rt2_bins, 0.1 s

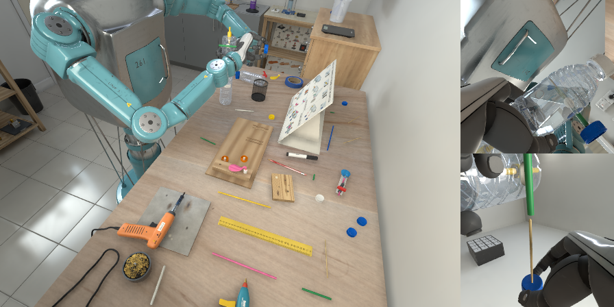R 510 186 1141, 66 70 -28, -15 48 86, 14, tips 16 27 124, 15 68 125, 7 45 66. L 387 163 1087, 39 -92 8, 92 40 0, 21, tips 20 -29 123, 21 -66 125, 4 -63 124. Base. Camera 666 -668 1471, -19 67 -72, 94 34 7

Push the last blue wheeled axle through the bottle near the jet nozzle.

0 123 127 128 128 128 128 254 128 128 128 128 128 128 128 128 128 128 128 128 128 128 128 237 128 128 128 128 128 128 128 128 128 128 128 128
